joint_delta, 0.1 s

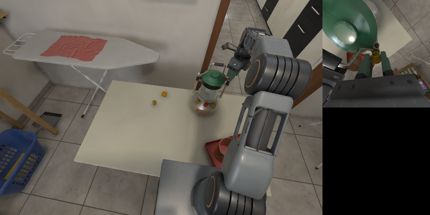R joints 9 42 69 0 69 -60, 615 -92 292, 0 0 -100, 77 -64 0, 25. Torso joints 576. Base. Camera 10 177 812, 56 8 -83, 15 -99 0

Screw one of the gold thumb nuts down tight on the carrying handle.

R500499501500499605475 B500500500
